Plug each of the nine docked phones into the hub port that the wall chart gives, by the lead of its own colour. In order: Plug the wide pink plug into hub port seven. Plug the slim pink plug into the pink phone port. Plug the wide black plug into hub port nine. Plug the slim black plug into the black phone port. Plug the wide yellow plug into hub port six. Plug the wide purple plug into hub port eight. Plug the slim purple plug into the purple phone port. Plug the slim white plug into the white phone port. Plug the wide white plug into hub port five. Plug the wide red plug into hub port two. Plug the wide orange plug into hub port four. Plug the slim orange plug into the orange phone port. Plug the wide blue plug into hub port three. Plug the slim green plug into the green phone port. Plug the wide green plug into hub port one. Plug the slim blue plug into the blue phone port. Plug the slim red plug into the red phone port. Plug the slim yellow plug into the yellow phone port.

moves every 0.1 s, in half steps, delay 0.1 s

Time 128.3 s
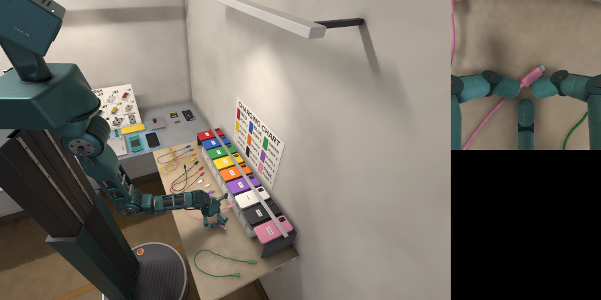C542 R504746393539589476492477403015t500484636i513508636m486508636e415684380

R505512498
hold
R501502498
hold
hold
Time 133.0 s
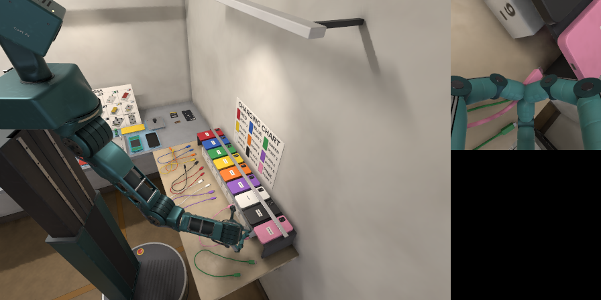C542 R531723363549585520570474434000t500490637i505503636m491505637e453668361

R520490496498492499500
R510496502
R504498502
R500498500500500500500
hold
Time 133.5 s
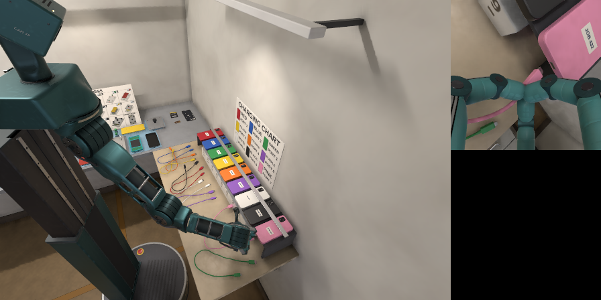C542 R534722362549585522574473438000t500490637i505503636m491505637e457665360

hold
R501502498502500496500
R501502498504498491500
R501500498508498488500
R501500498508500486500
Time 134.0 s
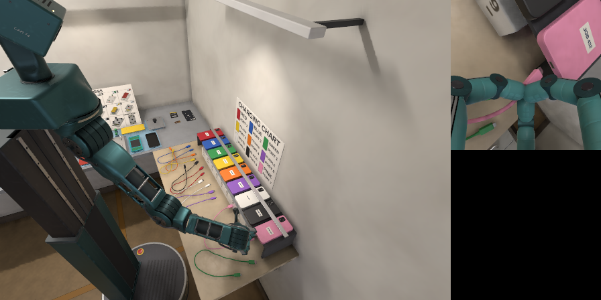C542 R534722362551583524574472439000t500490637i505503636m491505637e456666360

R499502497508500486500
R501502498506498487500
R503500499506498487500
R500500500507500490500
hold
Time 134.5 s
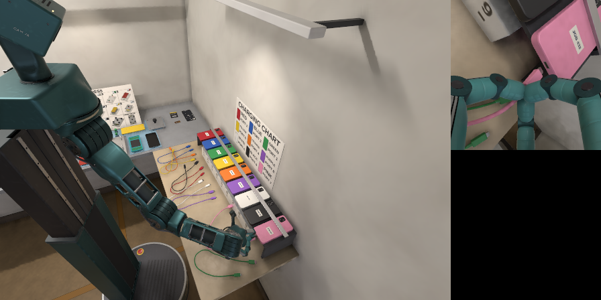C542 R535722361560574530571467437000t500490637i505503636m491505637e452668359

hold
R502500501
R504500502501498498500
R505498503
R507498503
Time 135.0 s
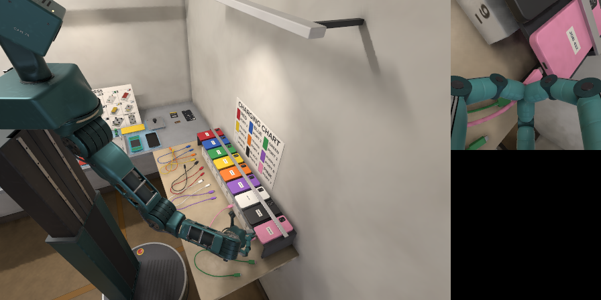C542 R535722361562572531570467437000t500490637i505503636m491505637e451669358

R509500504
R511500505
R512500508
R516500509t500513490i486492487m517490485
R520500509t500514489i484491485m519489483
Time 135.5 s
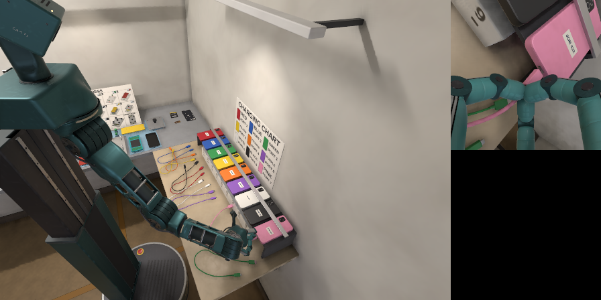C542 R537721362562572531570467437000t500490637i505503635m491505637e453667358

R522500510t500516488i483490483m520488481
hold
hold
R510498502
R506500501
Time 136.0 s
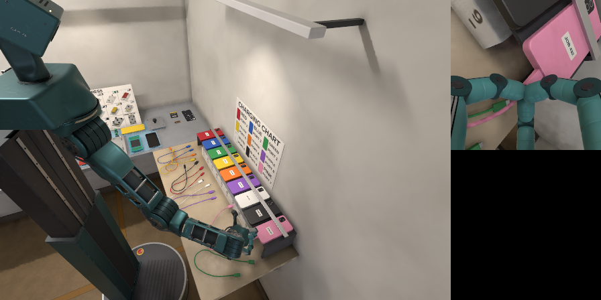C542 R538722363562572531570467437000t500490637i505503635m491505637e454666358

R503500499
R500500500
hold
hold
Rt500514489i484491485m519489483
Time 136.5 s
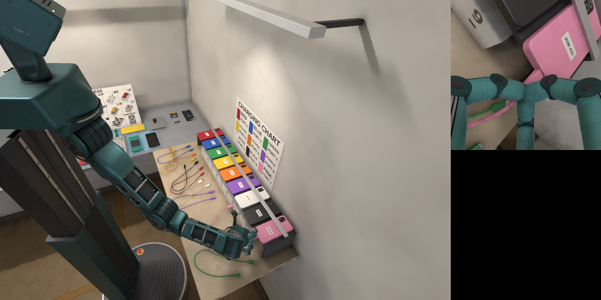C542 R538722363562571532570467437000t500490637i505503636m491505637e453667359

Rt500510492i490494490m514492488
Rt500501497i500500497m503498495
Rt500495499i508505500m496502499
Rt500493500i509505501m495503500
Rt500493501m494503501
Rt500497501m497502501
